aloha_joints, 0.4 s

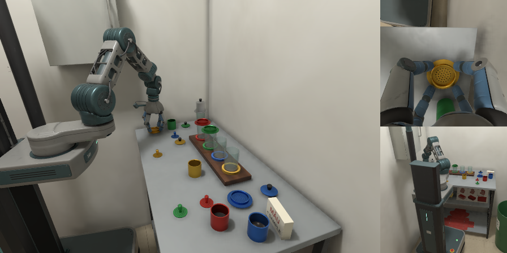R joints -9 -46 35 107 -6 38 6, 418 364 32, -7 5 -100, 59 81 0, 64, tips 0 -42 158, 41 0 157, 0 41 157, -42 0 158. Torso joints 587. Camera 453 -749 486, 14 91 -39, 99 -17 -3
[-0.164, -0.804, 0.607, 1.860, -0.111, 0.666, 0.098, 0.40, 0.000, -0.042, 0.158, 0.041, 0.000, 0.157, 0.000, 0.041, 0.157, -0.042, 0.000, 0.158, 0.587]

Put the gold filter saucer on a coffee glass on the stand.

[-0.166, -0.801, 0.629, 1.857, -0.110, 0.646, 0.094, 0.40, 0.000, -0.042, 0.158, 0.042, 0.000, 0.157, 0.000, 0.042, 0.158, -0.042, 0.000, 0.158, 0.587]
